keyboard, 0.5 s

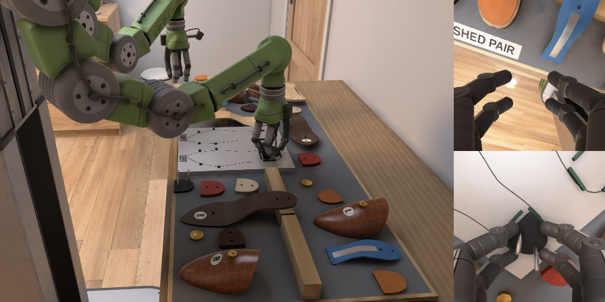R 122 516 967, 5 99 9, 61 -10 79, 24, tips 19 -19 146, 18 20 146, -18 19 146, -18 -22 146. L -155 437 1307, 0 100 0, 39 0 -92, 40, tips 18 28 146, 18 -28 146, -18 -28 146, -18 28 146. Base. Camera 565, 0 48 88, 100 -1 0

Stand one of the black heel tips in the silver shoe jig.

R> a2 f5 s2 k4 j2 x15
